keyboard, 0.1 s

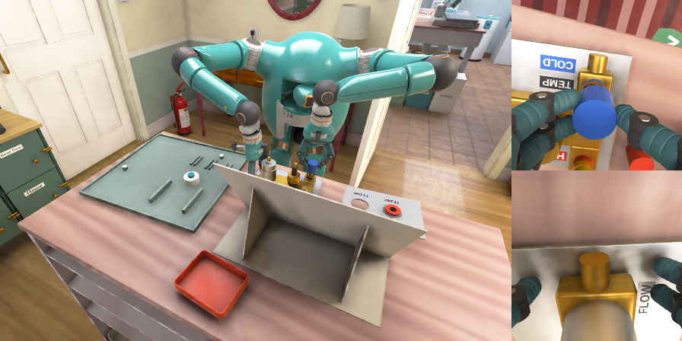R 20 586 742, 16 99 -4, 34 -2 94, 87, tips 0 -53 145, 12 51 146, -12 51 147. L 194 519 733, -1 100 -1, 96 0 -27, 25, tips 0 21 145, 12 -20 146, -12 -21 146. Base. Camera 1460, 1 60 80, 100 -1 0

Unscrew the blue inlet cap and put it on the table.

R> x2 L> d1 r10 s1 e3 x16
